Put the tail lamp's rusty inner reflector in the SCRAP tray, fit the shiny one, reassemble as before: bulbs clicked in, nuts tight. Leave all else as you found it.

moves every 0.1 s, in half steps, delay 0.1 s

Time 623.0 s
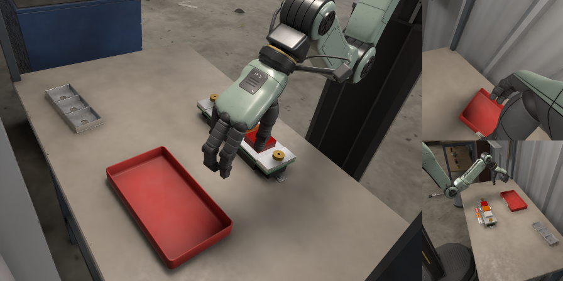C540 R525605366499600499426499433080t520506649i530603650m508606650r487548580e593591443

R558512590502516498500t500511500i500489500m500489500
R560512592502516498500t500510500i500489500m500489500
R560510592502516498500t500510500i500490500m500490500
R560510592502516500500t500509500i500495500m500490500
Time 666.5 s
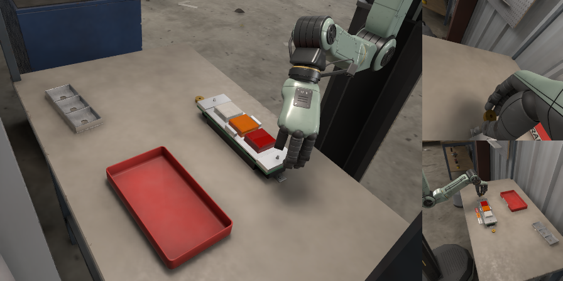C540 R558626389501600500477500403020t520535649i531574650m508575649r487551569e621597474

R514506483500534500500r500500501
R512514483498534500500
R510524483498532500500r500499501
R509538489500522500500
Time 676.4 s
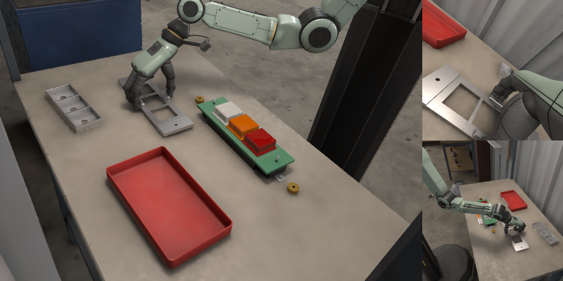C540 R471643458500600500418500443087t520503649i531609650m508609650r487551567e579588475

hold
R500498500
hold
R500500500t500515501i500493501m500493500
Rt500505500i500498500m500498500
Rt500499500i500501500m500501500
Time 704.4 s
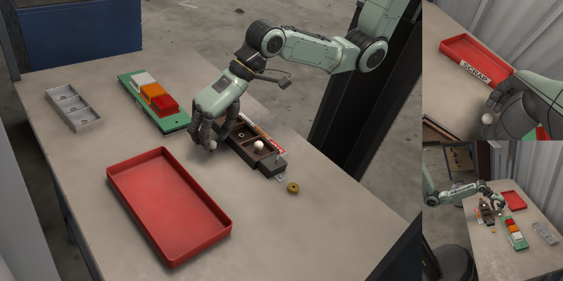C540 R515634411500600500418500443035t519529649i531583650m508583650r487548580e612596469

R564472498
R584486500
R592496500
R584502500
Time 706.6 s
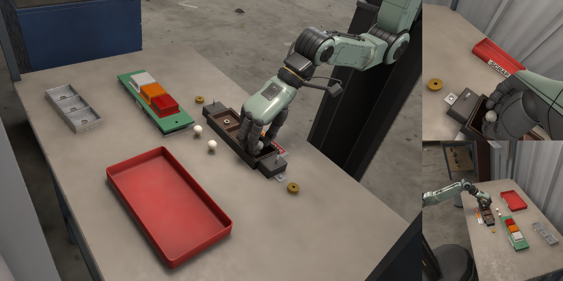C540 R543638411500600500418500443024t520536648i530579650m508579649r486549577e633595483

Rt500500501i500499500m500499500
Rt500504501i500495500m500496500
hold
Rt500506500i500495500m500495500
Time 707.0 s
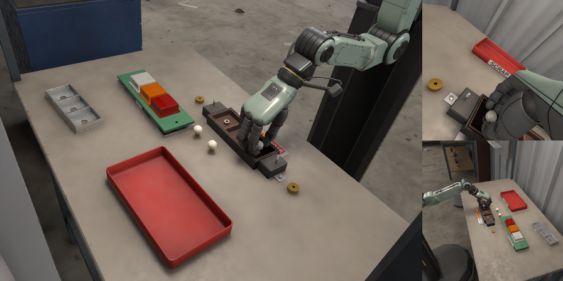C540 R543638411500600500418500443024t519535649i531577650m508578650r486548579e633595483

Rt500501500i500494500m500495500
Rt500501499i500494500m500495500
Rt500503499i500499500m500499500
Rt501517495i499495497m500495497r500500499
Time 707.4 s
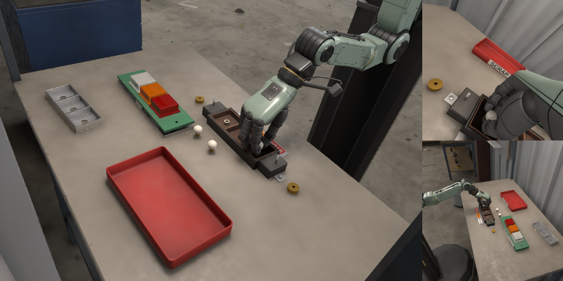C540 R543638411500600500418500443016t519536649i531571651m508572650r486548579e633595483

Rt503530490i498489495m499489494r500500496
Rt504537484i497484493m499484492
Rt504535485r500500496
R498494500r500500497
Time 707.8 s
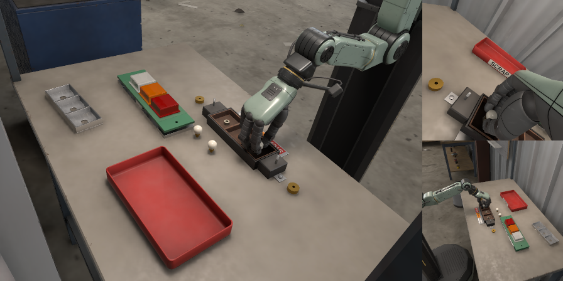C540 R543639411500600500418500443012t520540648i531570649m508572649r486548576e633595483

R498488500r500500497
R498482500r500501497
R498482500
R500486500r500501497
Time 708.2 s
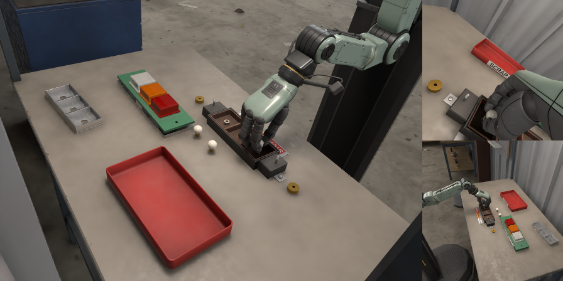C540 R543636411500600500418500443012t520541648i531571649m508573649r486549572e633596483

R500488500
Rt504533486r500501497
R500498500
hold
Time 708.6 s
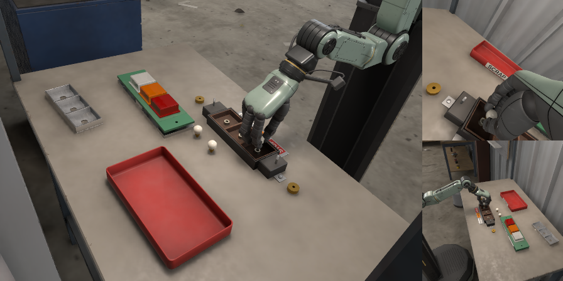C540 R543634411500600500418500443012t520541648i531571649m508573649r486550569e633596482

Rr500501499
R500498500t503531488i498486495m499485493
R500488500t502524492i498489497m499489495r500501499
R494476495t501517495i498493498m499492497
R474474482t501513496i498494498m499493497
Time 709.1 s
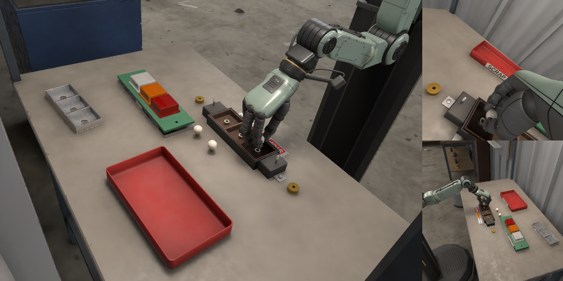C540 R543633411500600500418500443012t520541648i531571650m508573650r486551567e632596482

R449476465t500510497i499495498m500495498
R430488451t500509498i500496499m500496498
R423500447t500507498i500497499
R438522458t500507498m500496498r500500501
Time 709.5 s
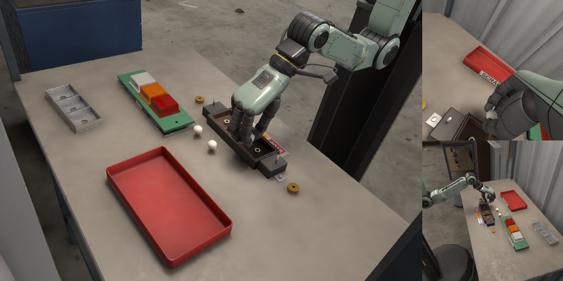C540 R533628404500600500418500443014t519539649i531571650m508573650r486552567e621597474

R460542474t500506499i499498499m500497499r500500502
R483552488t500505499r500499502
R496550498r500499502
R502538502r500499502
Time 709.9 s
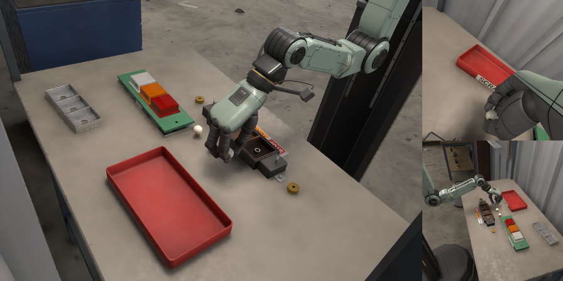C540 R524636397501600500418501443014t519539649i531572650m508574650r486551568e613596468

R502522502r500499502
R500510500t500505499r500499502
R500502500
Rr500500501
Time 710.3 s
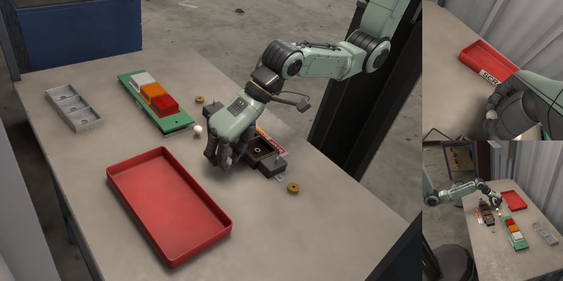C540 R523641397500600500418500443014t519539649i531571650m508574650r486550571e614596469

Ri500499500r500500501
Rt500503499m500498499
Rt500501500m500499500
Rt500499500i500500499m500501500r500500499
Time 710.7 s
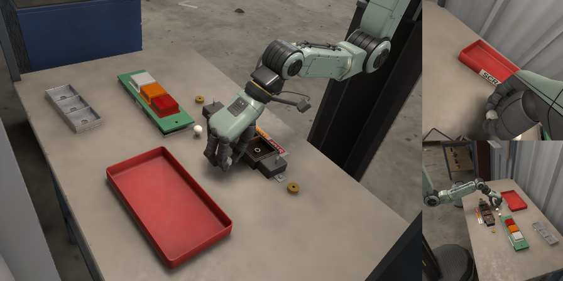C540 R524641397500600500418500443015t519539649i531572650m508574650r486550572e614597469

Ri500501500
Rt500499500i500502500m500501500
Rt500499500m500501500
Rt500497500i500503500m500503500
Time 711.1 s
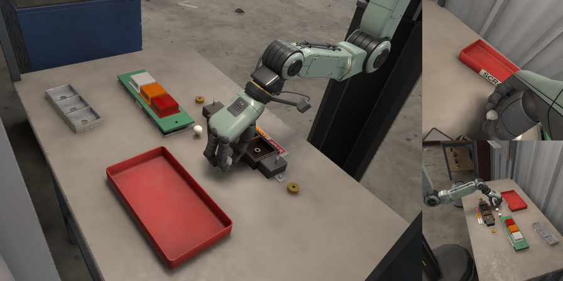C540 R524642398500600500418500443018t519537649i531573650m508575650r486550571e614597469

Rt500494500i500507500m500507500r500499503
Rt500492499i500509500m500509500r500499505
Rm500505500r500499506
Rr500500505
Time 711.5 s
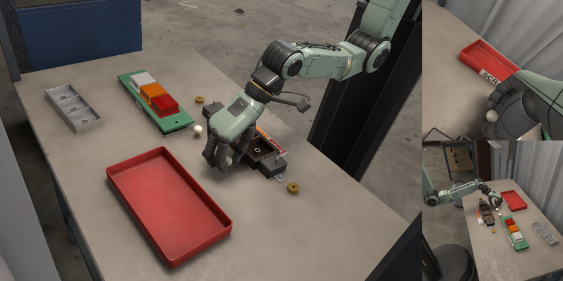C540 R524642398500600500418500443030t519532649i531579650m508581650r486549574e614597469

Rt501499500
Rt501500500r500500502
hold
hold
R500488500t500497500i500504500m500504500
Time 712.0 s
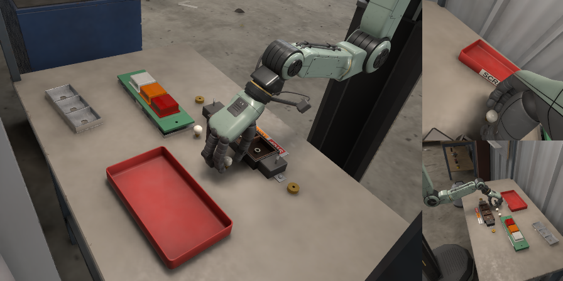C540 R524642398500600500418500443035t520528648i531583650m508583650r486548579e614597469

R500474502500502500500t500493500i500508500m500508500
R501464506498512500500t500490500i500511500m500510500
R505462512498520500500t500489500i500511500m500511500
R508472517498528500500t500489500i500511500m500511500
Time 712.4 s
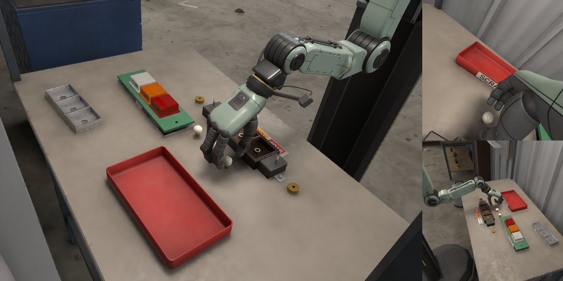C540 R524637398500600499416499446049t519522648i531590650m508591650r486548580e614597469

R510486519498534500500t500489500i500511500m500511500
R508496521496536500500i500507500
R508498521496536502500
R508500523498536502500
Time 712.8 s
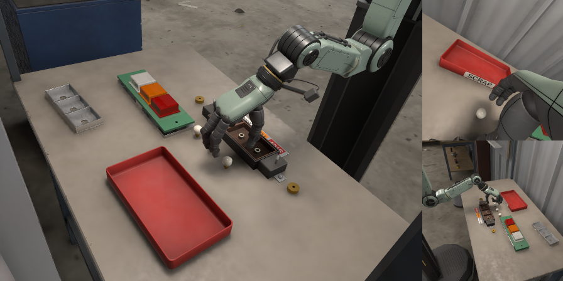C540 R526633403499600496404498471076t519509649i531604650m508604650r486548580e618597472

R508502523498536500500
R508500521498534500500
R510500521498534500500
R510500521498536500500
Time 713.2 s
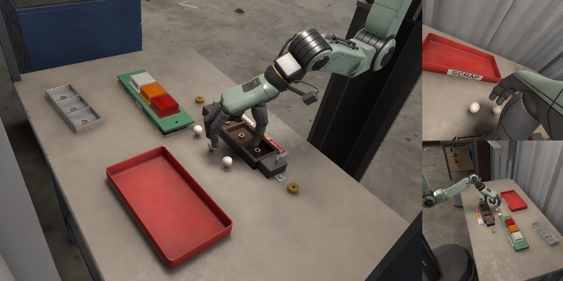C540 R527633408497600495400497498077t519508648i531604650m508605650r486548580e620597473

R508500521498536500500
R508500521496536502500
R508500521496536502500
R508500523498536500500
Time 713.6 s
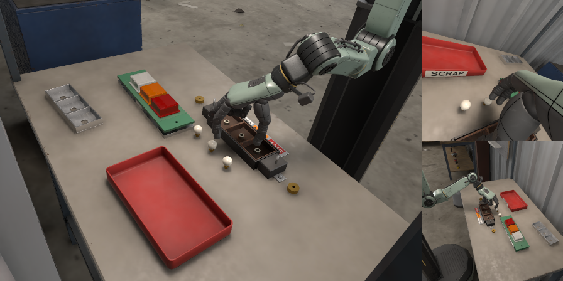C540 R529633412495600493403497523077t519508648i531604650m508605650r486548580e621597473

R508500523498536500500
R508502521498536500500
R510502521498534500500
R510500521498534500500
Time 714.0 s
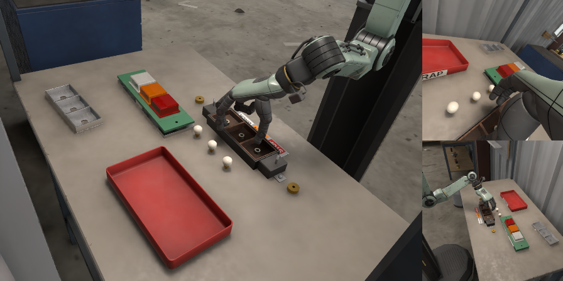C540 R531633417492599492414498552077t519508648i531604650m508605650r486548580e619597472

R508500521498536500500
R508500521496536500500
R508502519496536500500
R507504517498530500500
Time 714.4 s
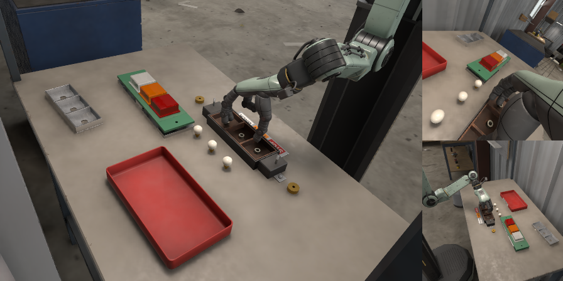C540 R533633421490599491429499571077t519508648i531604650m508605650r486548580e618597471

R505506514500524500500
R503504508500514498500
R502502502
hold
